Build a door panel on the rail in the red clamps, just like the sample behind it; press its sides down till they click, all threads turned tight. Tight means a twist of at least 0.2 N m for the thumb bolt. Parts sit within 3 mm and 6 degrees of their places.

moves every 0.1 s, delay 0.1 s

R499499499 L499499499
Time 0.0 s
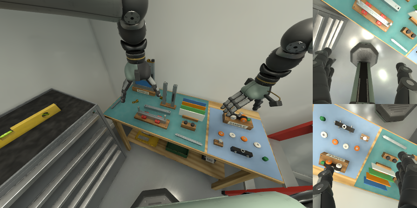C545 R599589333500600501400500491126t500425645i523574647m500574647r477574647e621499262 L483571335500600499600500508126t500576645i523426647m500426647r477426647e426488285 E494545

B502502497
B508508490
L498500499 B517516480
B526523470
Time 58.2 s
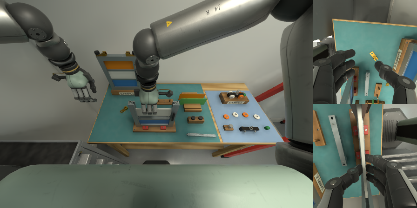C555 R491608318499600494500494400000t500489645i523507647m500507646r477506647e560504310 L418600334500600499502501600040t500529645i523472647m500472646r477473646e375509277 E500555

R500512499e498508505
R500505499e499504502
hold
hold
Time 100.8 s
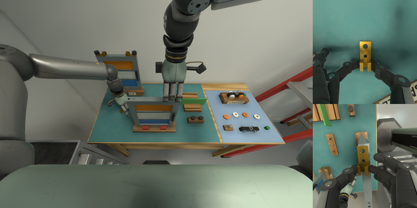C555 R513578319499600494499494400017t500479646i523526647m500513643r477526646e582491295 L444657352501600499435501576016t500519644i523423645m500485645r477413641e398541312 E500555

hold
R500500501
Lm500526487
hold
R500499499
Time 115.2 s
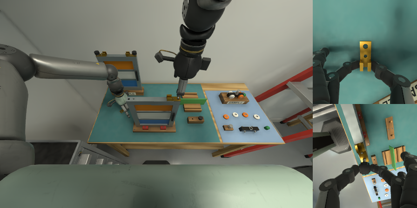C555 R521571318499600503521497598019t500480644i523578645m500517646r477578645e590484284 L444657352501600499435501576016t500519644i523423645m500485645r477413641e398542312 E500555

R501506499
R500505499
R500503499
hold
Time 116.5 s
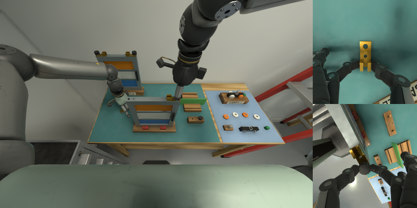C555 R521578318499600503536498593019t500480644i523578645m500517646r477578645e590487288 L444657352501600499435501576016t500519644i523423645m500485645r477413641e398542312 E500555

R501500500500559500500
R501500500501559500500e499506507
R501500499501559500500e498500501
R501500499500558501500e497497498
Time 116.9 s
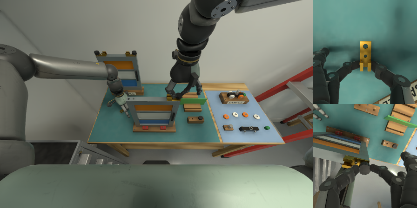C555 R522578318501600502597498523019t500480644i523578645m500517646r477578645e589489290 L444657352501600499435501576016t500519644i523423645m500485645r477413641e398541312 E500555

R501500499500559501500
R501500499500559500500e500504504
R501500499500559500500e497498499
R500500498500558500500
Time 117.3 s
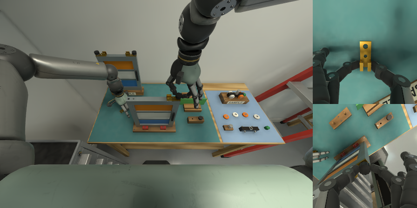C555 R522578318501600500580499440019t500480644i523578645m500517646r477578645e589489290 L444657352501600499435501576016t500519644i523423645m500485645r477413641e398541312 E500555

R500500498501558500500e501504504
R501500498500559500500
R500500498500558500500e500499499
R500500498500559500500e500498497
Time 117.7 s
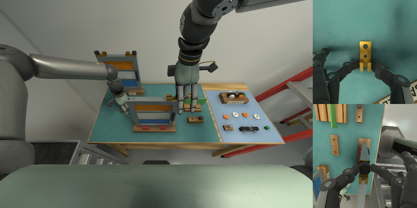C555 R522578318500600499515499401019t500480644i523578645m500517646r477578645e590490291 L444657352501600499435501576016t500519644i523423645m500485645r477413641e398542312 E500555

R499500498500559500500
R499500499500559500500
R499500499500559500500e502501501
R499500499501558500500e501496496
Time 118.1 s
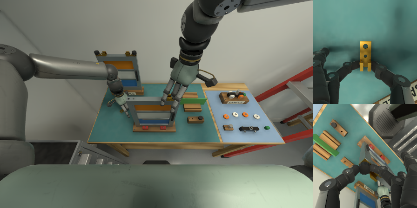C555 R522578317499600498426498433019t500480645i523578645m500517646r477578645e591492291 L444657352501600499435501576016t500519644i523423645m500485645r477413641e398541312 E500555

R499500499501559500500e501500499
R499500499500559501500
R499500500500558501500e502506505
R499500500500558500500e498496498
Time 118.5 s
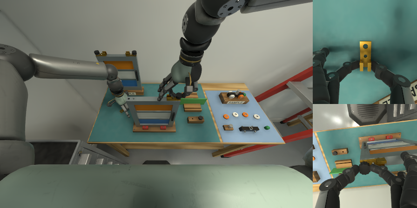C555 R522578317497600500400497504019t500480645i523578645m500517646r477578645e593492291 L444657352501600499435501576016t500519644i523423645m500485645r477413641e398541312 E500555

R499500499500559500500e497496498
R499500500500558500500
R500500500500554500500e499505506
R500500500501534500500
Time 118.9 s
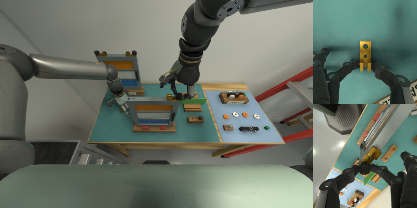C555 R521578318498600502448498585019t500480645i523578645m500517646r477578645e592492291 L444657352501600499435501576016t500519644i523423645m500485645r477413641e398541312 E500555

R500500499501512500500
hold
hold
Rt500509497m500485494 L500485499
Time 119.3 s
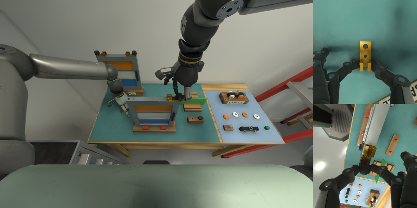C555 R521578318498600503466497594019t500480645i523578645m500517646r477578645e592492291 L444657352501600499435501576016t500519644i523423645m500485645r477413641e398541312 E500555

R500499499t500503499m500495498 L500467499
R500498499t500499500m500501500 L501449500500501500500e495469492
L501438499500502500500e497462490
Rm500501500 L502433498500506500500
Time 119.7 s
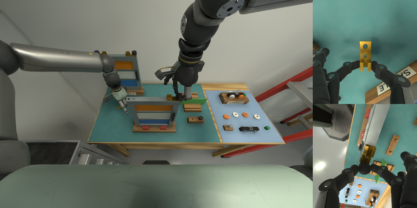C555 R521578318498600502466497594022t500478645i523578645m500518646r477578645e592492291 L444641352501600499436501576016t500519644i523423645m500485645r477413641e396534309 E500555

Rt500500499m500501500 L503432496499509500500
R500499499t500498500m500503500 L505434494499511500500
R501496499t500493500i500508496m500507500r500508496 L507434493500513501500
R501485499t500490500i500514492m500508500r500514492 L511434490500515501500e510460485
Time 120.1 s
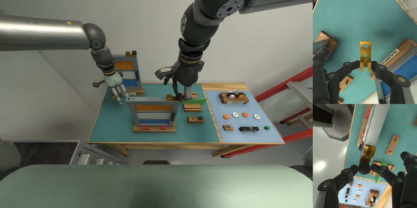C555 R521578318498600502466497594025t500477645i523578645m500520646r477578645e592492291 L445612351501600499447501585016t500519644i523423645m500485645r477413641e394518303 E500555

R502473498500497500500t500493500i500514492r500515491e498483483 L514435487499516500500e516454482
R509464499500487500500t500497500i500513492r500513491e500476471 L518438481499517500500e518455479
R519460501500476500500i500510493r500512491e505479469 L523440476499517500500e520457477
R533473504499468500500i500509493r500509493e515491475 L530449470499516500500e519465480
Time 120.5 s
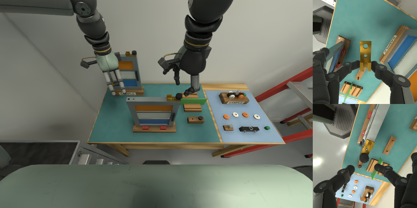C555 R524565318498600502453497588040t500470645i523595636m500527646r477594636e592485283 L452585344501600499469501595016t500519644i523423645m500485645r477413641e398499294 E500555

R544492508499463499500i500506495r500506495e522500481 L536458465500515500500e521467478
R547510510500460499500e524507487 L541474460500514500500e520474483
R543521508500458499500i500502498e522510493 L544488457499513500500e517485493
R537527506500456499500r500501499e519512497 L541504459499511500500e514496504
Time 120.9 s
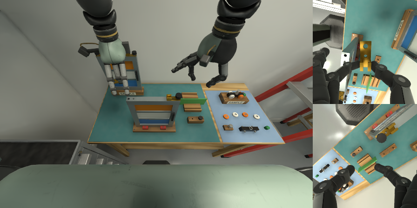C555 R542564322497600501413497550040t500470645i523601630m500527646r477602630e601485274 L467570329500600499491501600016t500519644i523423645m500485645r477413641e406485285 E500555

R532530505500456499500e517515501 L534517465499508500500e513502511
R527532505500456499500e517518505 L520523478499505499500
R524533504500456499500e514517506 L507522491
R522535504501456499500e512515505 L501514497
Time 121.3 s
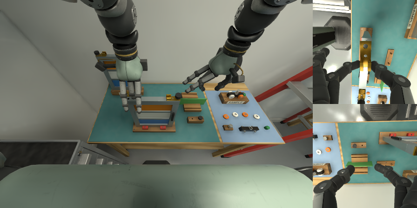C555 R555578324498600500401498487040t500470645i523602629m500527646r477602629e610491274 L479576317499600498502502600016t500519644i523423645m500485645r477413641e411484287 E500555

R519536503501457499500e510514506
R517537501500457499500e510519510
R516539502500456500500e513527513
R514542502501456500500e513529514
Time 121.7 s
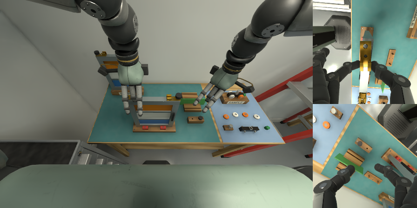C555 R564594326500600499429500429040t500470645i523602629m500527646r477602629e615498276 L480579316500600498502502600016t500519644i523423645m500485645r477413641e411486289 E500555

R513545502501456500500e513532514
R510548502501457500500e512537516
R508552501501458500500e510541516
R505552500501463500500e507542516
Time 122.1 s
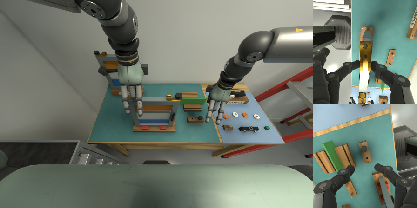C555 R570615327500600500487500401040t500470645i523602629m500527646r477602629e621513282 L480579316500600498502502600016t500519644i523423645m500485645r477413641e411486289 E500555

R503548500501471500500e504538514
R501538500501482500500e502531511
R499526499501492500500e501520507
R498513499e499511505
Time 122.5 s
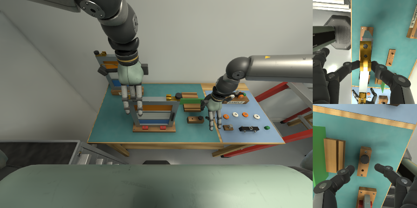C555 R571634327500600501524501403040t500470645i523602629m500527646r477602629e624529287 L480579316500600498502502600016t500519644i523423645m500485645r477413641e411486289 E500555

R499503499e499503502
R499499499500500500500
hold
hold
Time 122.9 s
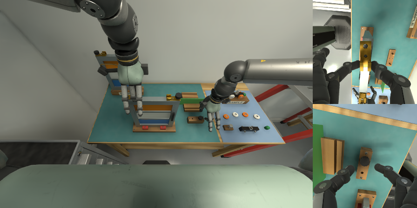C555 R571637327500600501525501403040t500470645i523602629m500527646r477602629e624531289 L480579316500600498502502600016t500519644i523423645m500485645r477413641e411486289 E500555

L499500499
R499498499 L498500499
R498498499 L497501499
hold
hold
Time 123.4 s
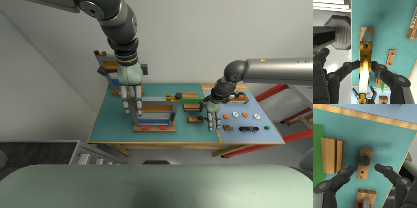C555 R571636327500600501525501403040t500470645i523602629m500527646r477602629e624531289 L479579316500600498502502600016t500519644i523423645m500485645r477413641e410486289 E500555

hold
R498503498 L501500499501504502500
R497508497 L502501499502508503500
R498514498e499512505 L502502499
R499517499e501518504 L500503499
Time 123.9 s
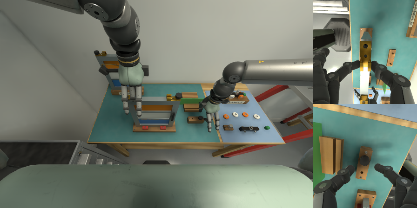C555 R570638327500600501525501403040t500470645i523602629m500527646r477602629e623532290 L480580316498600499508501600016t500519644i523423645m500485645r477413641e413485289 E500555

R499516499 L499504499
R499512499500500500500 L499503499
R499506499 L498502498500501500500
L497502498
